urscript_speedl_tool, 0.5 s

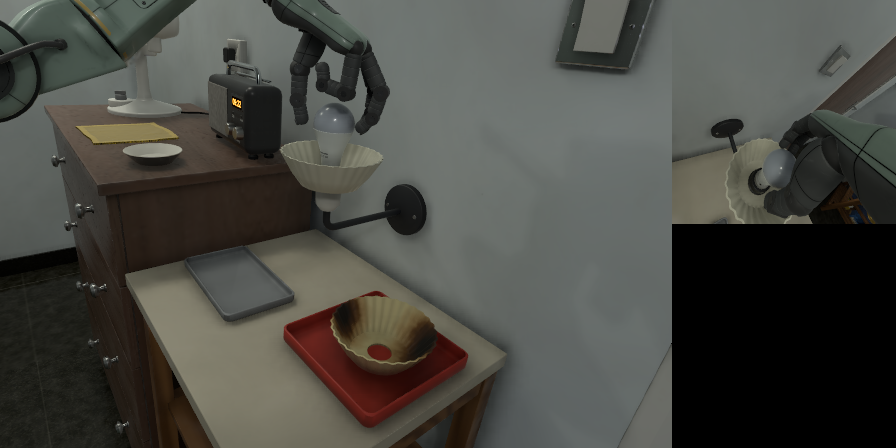R 3 98 602, 2 100 1, 97 -1 -26, 72, tips 18 11 149, 31 103 150, 8 102 150, -13 48 76. Camera 421, 3 40 91, 100 -9 0

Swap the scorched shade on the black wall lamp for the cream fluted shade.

speedl(in_tool([-0.004, 0.001, -0.067, 0.00, 0.00, 0.00]), a=5)
rq_move(94)
set_thumb([0.000, 0.000, 0.000])
set_index([0.000, 0.000, 0.000])
set_middle([0.000, 0.000, 0.000])
set_ring([-0.001, 0.000, 0.002])
